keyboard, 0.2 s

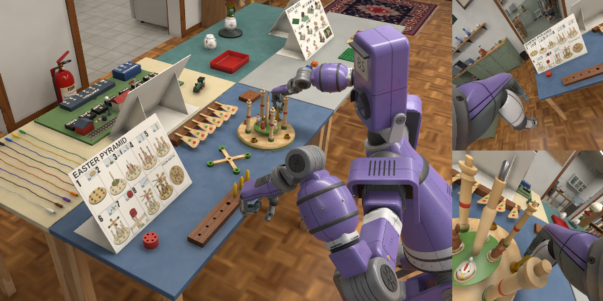R 227 1085 1839, -4 100 5, -66 -6 75, 6, tips 15 30 124, 16 57 126, 7 45 63, -10 43 56. L 75 825 885, 0 100 0, 97 0 -26, 24, tips 15 -19 124, 15 -75 126, 6 -43 74, -10 -40 66. Base. Camera 1167, 0 58 81, 100 0 0

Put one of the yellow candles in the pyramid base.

R> r6 z4 thumb 0 -3 0 index -1 3 0 L> x1
